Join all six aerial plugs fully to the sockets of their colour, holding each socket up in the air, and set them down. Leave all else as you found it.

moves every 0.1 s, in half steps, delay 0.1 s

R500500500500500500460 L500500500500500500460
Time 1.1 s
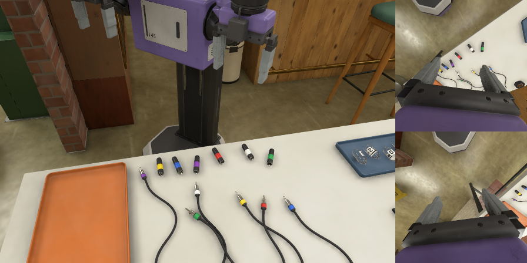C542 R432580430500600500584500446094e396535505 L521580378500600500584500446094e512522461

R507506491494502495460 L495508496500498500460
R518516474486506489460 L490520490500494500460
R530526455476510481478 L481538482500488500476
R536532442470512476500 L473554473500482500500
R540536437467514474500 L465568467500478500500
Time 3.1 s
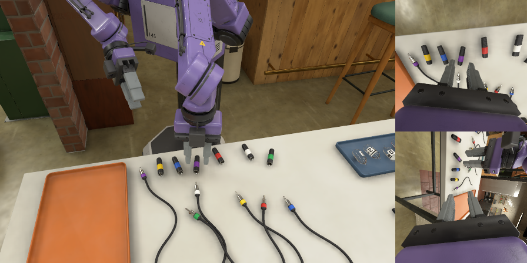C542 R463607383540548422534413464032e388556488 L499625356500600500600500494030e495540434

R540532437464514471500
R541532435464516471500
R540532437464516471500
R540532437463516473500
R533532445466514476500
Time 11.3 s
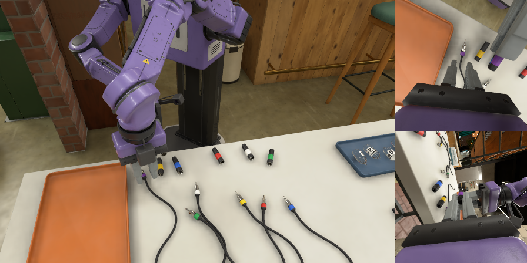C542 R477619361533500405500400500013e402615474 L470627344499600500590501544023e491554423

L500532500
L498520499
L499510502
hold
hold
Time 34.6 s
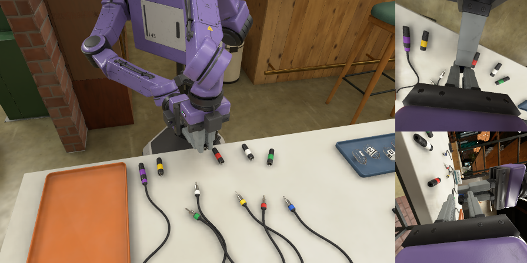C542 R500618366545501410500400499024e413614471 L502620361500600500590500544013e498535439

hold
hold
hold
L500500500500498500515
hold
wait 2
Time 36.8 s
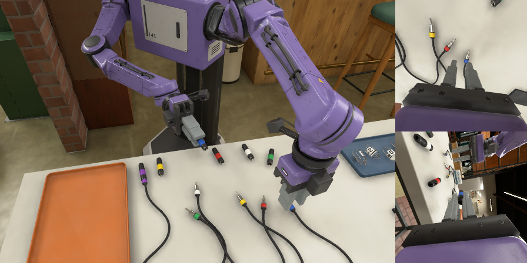C542 R501618366545501411500400499012e413614471 L548624326499600500593501536023e529558408

L521500486
L509500492
hold
hold
hold
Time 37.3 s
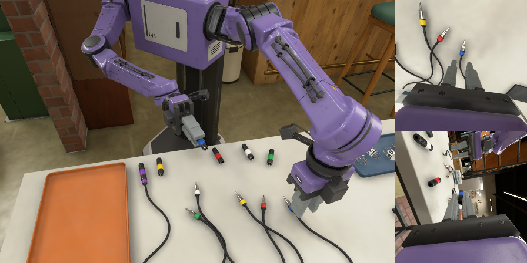C542 R500618366545501411500400499012e413614471 L552625323500600500594500535023e534565405

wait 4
L497514500
L497530500
L497542500
L498542499
L500532500
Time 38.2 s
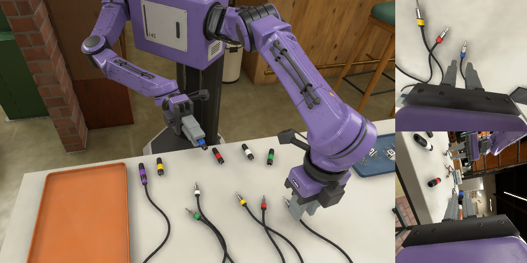C542 R500618366545501410500400499012e413614471 L552629323500600500594500535023e533566405

L500520500
hold
hold
hold
L499500502500500500477
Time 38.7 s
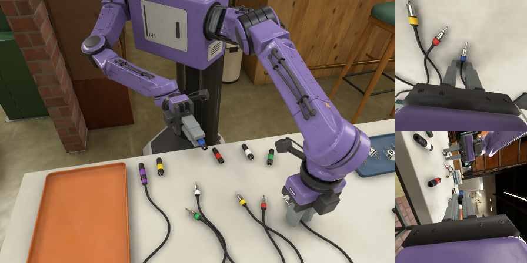C542 R500618366545501410500400499012e413614471 L551633323500600500594500535023e533567404

hold
hold
L500500500
R500494500 L500488503
R500486500 L497470510
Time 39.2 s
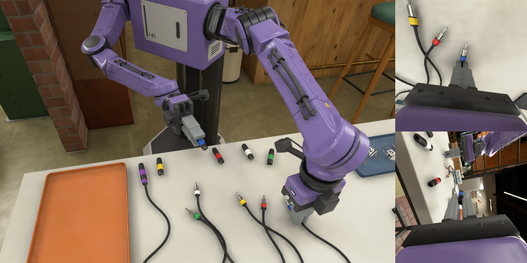C542 R500618366545501410500400499012e413614471 L551634323500600500594500535004e533567404

R499476502 L491442518
R499468502497500500500 L485416526500498500500
R497468500 L468408534500496500500
R499474502 L444418542500494500500e458426541
R499482502 L418442545501494498500e438434546
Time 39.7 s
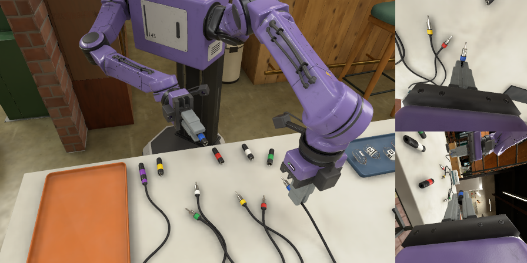C542 R500613366545500410500400500012e413611470 L548619328500600499593501537004e531557409

L401466544501492498500e430446544
R498494499 L390484543e431458542
L387492540502494501500e432466541
R500498500 L390494543502494501500
L397494543502492501500
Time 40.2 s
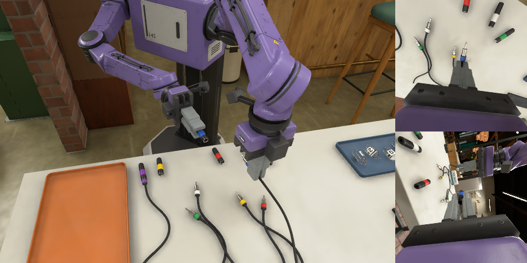C542 R500611365545500410500400500012e412609470 L526613337500600499591500541004e516545419

L414496541
L441498535
L466498527
L484500518
hold
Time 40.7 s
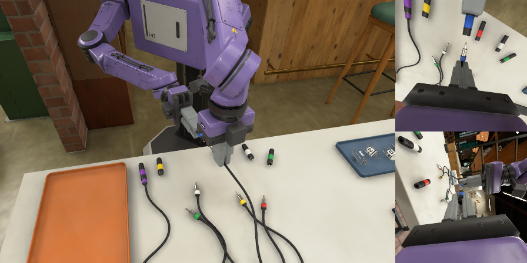C542 R500611366545500411500400500012e412609470 L511612345500600500590500544004e507540426

R500500500 L496500505
hold
hold
hold
hold
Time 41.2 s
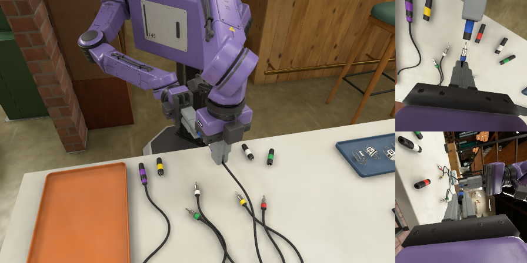C542 R500611366545500410500400500012e412609470 L510613345500600500590500544004e506540427

hold
hold
hold
hold
hold
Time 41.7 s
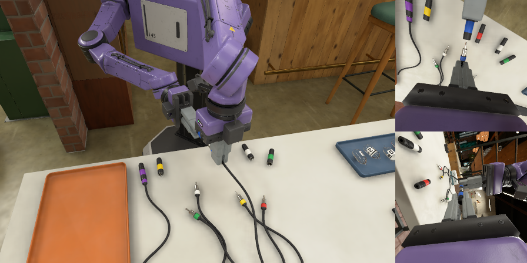C542 R500611366545500410500400500012e412609470 L510613345500600500590500544004e506540427

hold
hold
hold
hold
hold
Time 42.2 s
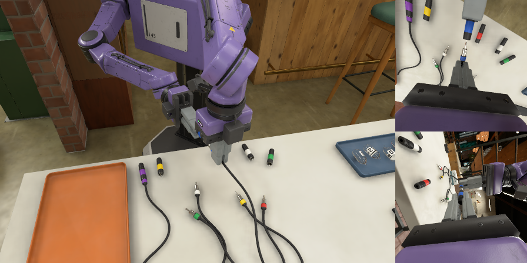C542 R500611366545500410500400500012e412609470 L510613345500600500590500544004e506540427

hold
hold
hold
L498500503
L495500506
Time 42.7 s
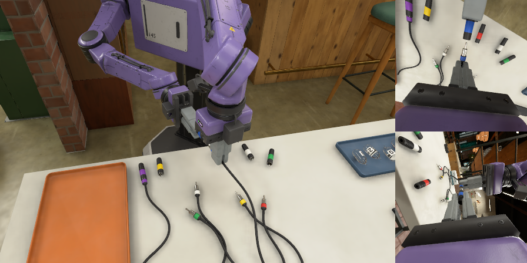C542 R500611366545500410500400500012e412609470 L510613345500600500590500544004e506540427

L492500514
L491500518
L490500523
L490498523502498501500
L487498523
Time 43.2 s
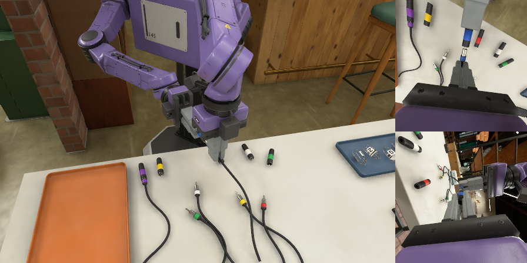C542 R500611366545500411500400500012e412609470 L509613349500600500590500544004e505538430

L486500524504500501500
L486500524
L487500526504500501500
L489500524
L491500518
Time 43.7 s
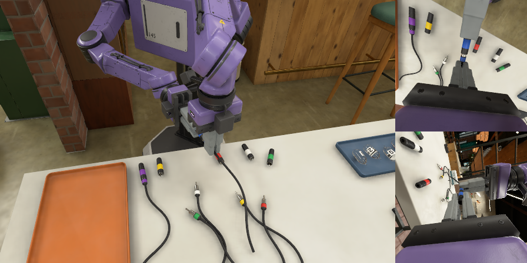C542 R500611366545500410500400500012e411609470 L506613353500600500590500545004e503536433

hold
hold
L500502500502502501500
L503502492500502500500
L507500488
L507500488500500500500
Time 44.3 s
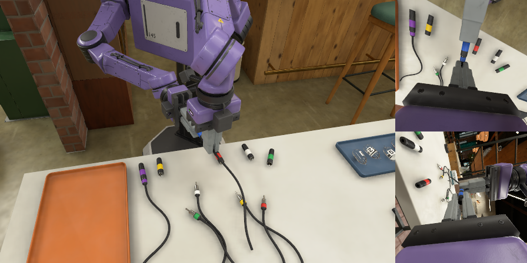C542 R500611366545500410500400500012e412609470 L506613353500600500590500544004e503536434

L504500495
L499500502
hold
hold
hold
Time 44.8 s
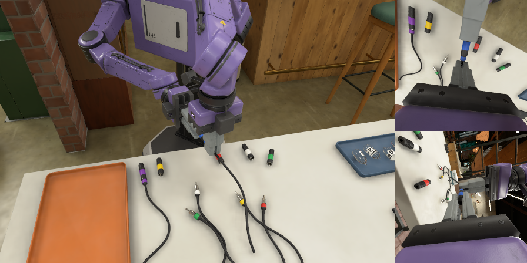C542 R500611366545500410500400500012e412609470 L507613352500600500590500544004e503536433

hold
hold
R500498500500500500519
hold
hold
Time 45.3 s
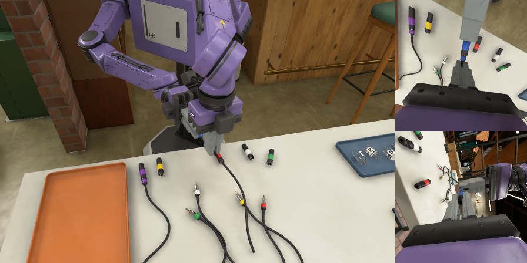C542 R500611366545500410500400500017e412609470 L507613352500600500590500544004e503536433

hold
R499500502
hold
L503498492
L514498476
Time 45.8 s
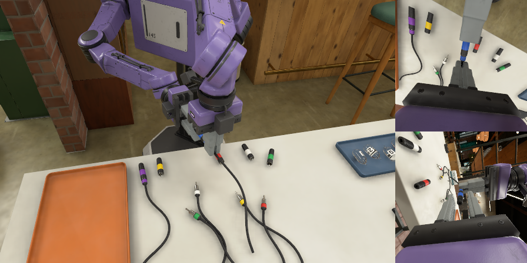C542 R500611366545500410500400500031e412609470 L507613352500600500590500544004e503536433

L533500458e517522462
L555502444500502500500
R492500497500502500500 L579504442500504500500
R479500494500504500500 L598502450497506500500
R465500490500508500500 L612502461497506500500
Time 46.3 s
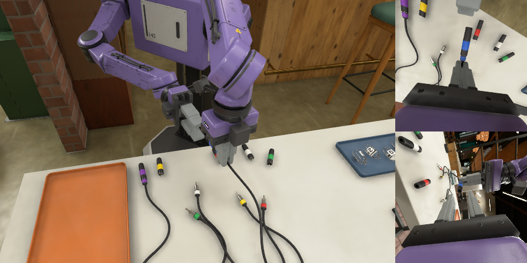C542 R500611366544500410500400500031e412609470 L515613343500600501590500543004e508541425

R452498487500512500500e482508506 L619504469
R452498487501512498500e483508505 L622504472500504500500
R460500489501510498500e486506504 L620506470500506500500
R476500491e490500503 L611524473498506499500
R487498494 L591552478498506499500
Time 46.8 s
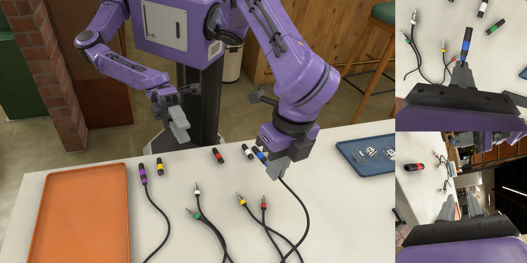C542 R491611363538500407500400499031e408610471 L541614336499600500592501539004e524546417

R491500498 L562576486
R494500501500502500500 L532586492498504499500
R497500500 L511576496
L500558500
L499538502
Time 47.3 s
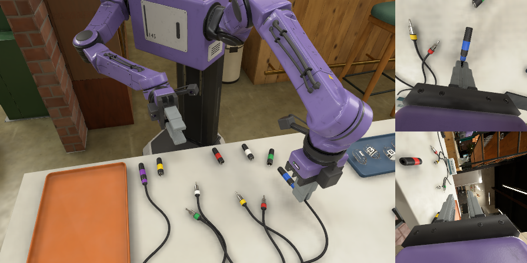C542 R489611362536500407500400499031e408610471 L554628332500600500593500536004e530554411

L499518502500500500500
L499506502500500500519
hold
hold
hold
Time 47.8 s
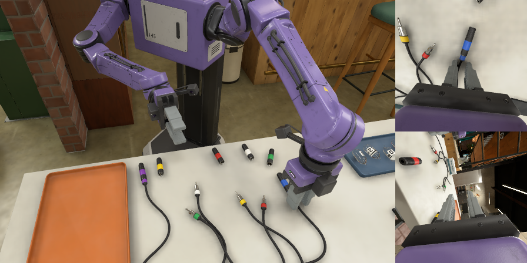C542 R489611362536500407500400499031e408610471 L554633332500600500593500536023e530555410

L499486502
L498462503
L479446517500500500507e479466519
L448444540
L418460562
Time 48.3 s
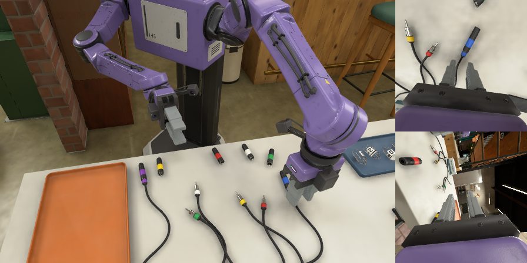C542 R489611362536500407500400499031e408610471 L553628333500600500593500536030e529553412

L400478574
L394494579
L393504581
L394506582e427464570
L396506581
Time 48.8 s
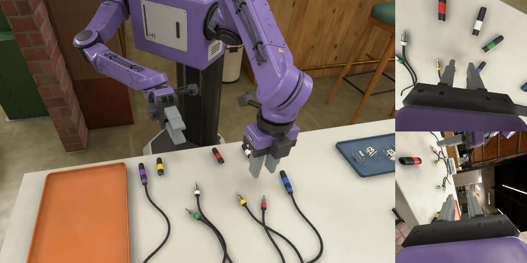C542 R489611362536500407500400500031e408610471 L532624348500600499593500536030e514539425

L409504570
L429504554
L456502534
L475502519
hold
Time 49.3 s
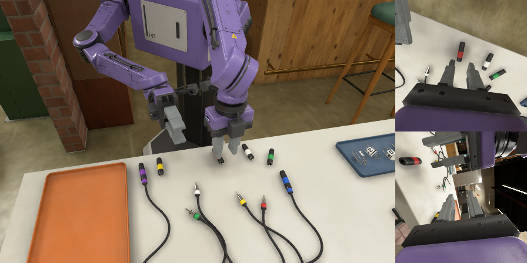C542 R489611362536500407500400500031e408610471 L515624362500600499593500536030e503534437

hold
L499500502
hold
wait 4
L500516500
L500532500501500498500
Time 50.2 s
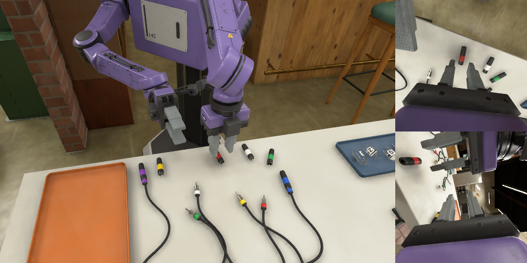C542 R489611362536500407500400499031e408610471 L513625363500600500593500536030e502534438

L500544500
L500542500
L502532501
L502520501
hold
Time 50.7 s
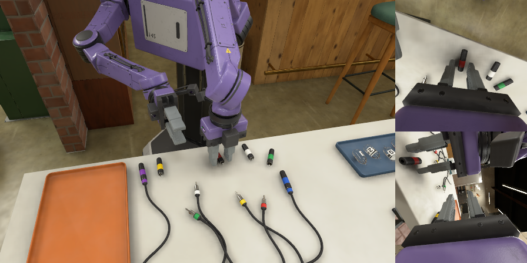C542 R489611362536500407500400499031e408610471 L513633363500600500593499536030e502536435

L500504500
hold
L499500502500500500470
hold
hold
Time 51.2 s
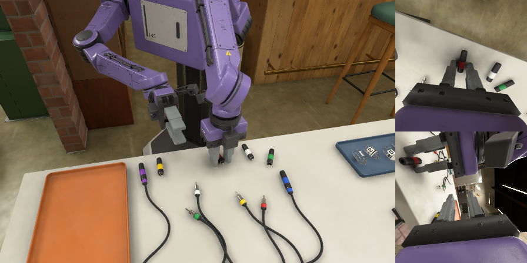C542 R489611362536500407500400499031e408610471 L513634363500600500593499536013e502537434

L500500500
L501496498
L500476497
L501450496
L496420492e503482522
L490402487500498500500e504482524
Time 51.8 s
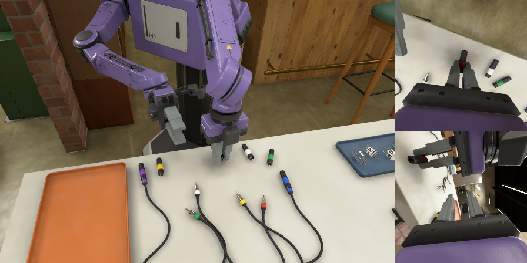C542 R489611362536500407500400499031e408610471 L513628362500600500593500536013e502535436

L459410478e494494513
L428432469e486508499
L401464467
L396484474
L417496493
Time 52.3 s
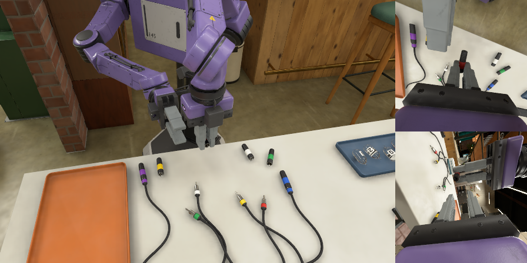C542 R489611362536500407500400499031e408610471 L501613357501600500593499537013e500535438

L445500508
L473500515
L486500512
hold
hold
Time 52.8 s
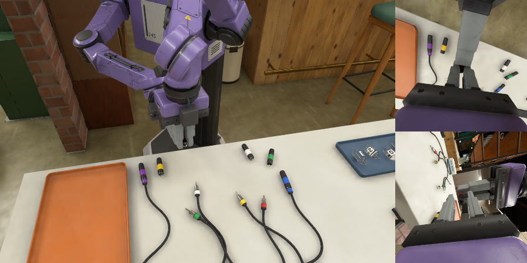C542 R489611362536500407500400500031e408610471 L491613358501600500593499537013e496537438

hold
hold
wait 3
R500500500500500500468
hold
hold
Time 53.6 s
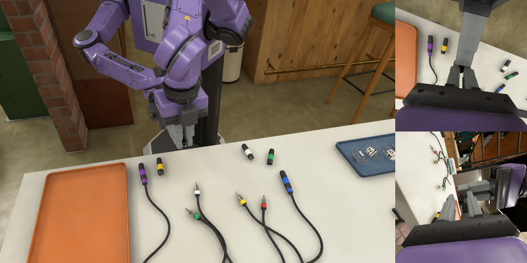C542 R489611362536500407500400499014e408610471 L491613358500600500593500537013e496537439

hold
hold
hold
L500498500500500500515
hold
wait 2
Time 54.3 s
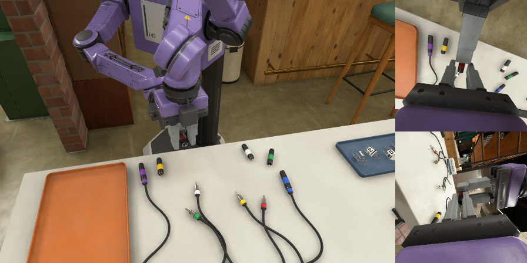C542 R489611362536500407500400499012e408610471 L491613358500600500593499537028e496537439

L506498487
L518496458
L531496435497506500500
L544504425490516500500
L557512431483526499487
L572518437477532500500e524506476
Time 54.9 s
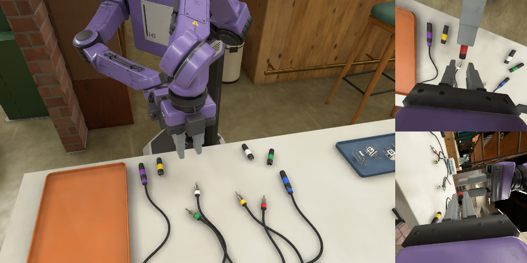C542 R489611362536501407500400499012e408610471 L495612348500600499594500533028e500539431

L583522443476534499500
L589526443474536497500
L592528442474538497500
L593528444473538499500
L592526445473538499500
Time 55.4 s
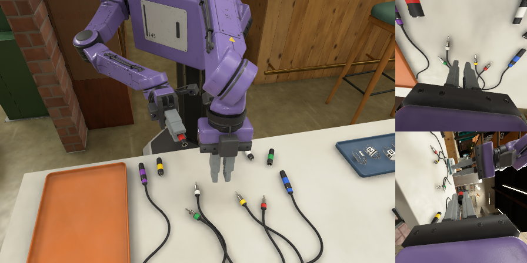C542 R489611362536500407500400499012e408610471 L513617335499598482600503508015e508540426

L589526448474536497500
L577524454477532497500
L560518463481524498500
L540510475488516499500
L521504486493510499500
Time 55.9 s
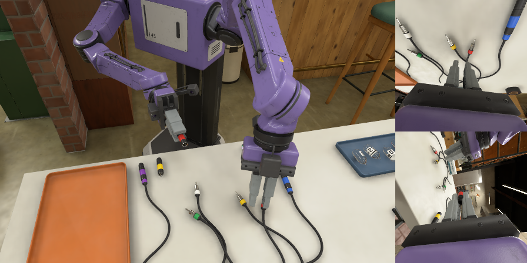C542 R489611362536501407500400499012e408610471 L531623324493594467598501482015e522542420

L509500495
hold
hold
hold
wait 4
L500516503503498500500
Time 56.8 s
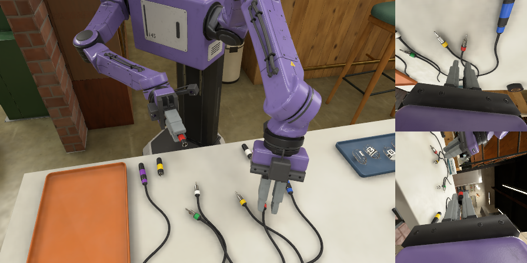C542 R489611362536500407500400499012e408610471 L533624323492593464598500478015e525542420

L500534503504496498500
L500544503504496498500
L500542500504498498500
L500532500
L500520500
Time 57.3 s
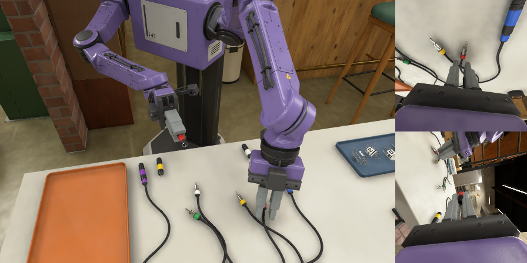C542 R489611362536500407500400499012e408610471 L534631323493594466598500480015e524545417

L499510502
hold
hold
hold
L500500500500500500485
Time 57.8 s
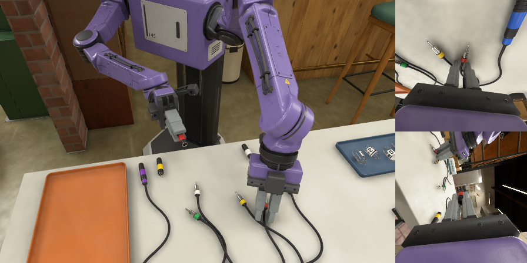C542 R489611362536500407500400499012e408610471 L533633323493594466598500480015e524546417

hold
hold
hold
L500488500
L500466503e493488512
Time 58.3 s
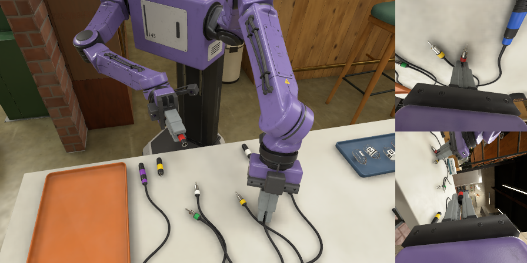C542 R489611362536500407500400499012e408610471 L533633323493594467598500480004e524546417

L499440507500496500500e488478521
L496420512500490500500e480470528
L478416518502480501500
L450424524503468500500
L422444530503460500500
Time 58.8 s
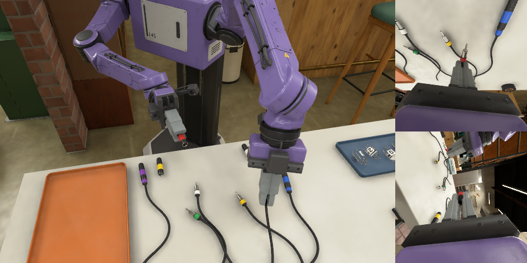C542 R489611362536500407500400499012e408610471 L532619325495594466599500487004e521541421

L402468537503458500500
L392484540503456500500
L391494541504456501500
L396496538504458501500
L409498538503464500500
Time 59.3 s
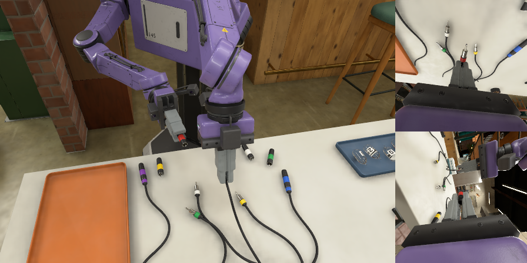C542 R489611362536500407500400499012e408610471 L510612333506595468598500520004e502539431

L430498537502472501500
L457498532502482501500
L479498524
L489498514e500494510
Le506494505
